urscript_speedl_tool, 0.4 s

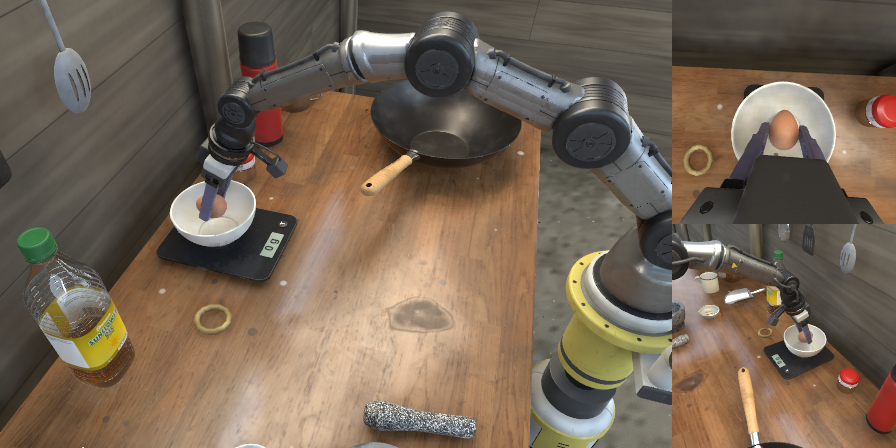R -218 616 685, -35 93 13, 34 0 94, 43. Camera 707, 0 70 72, 100 0 0

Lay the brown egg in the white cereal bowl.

speedl(in_tool([-0.027, -0.001, 0.067, 0.00, 0.00, 0.00]), a=5)
rq_move(129)
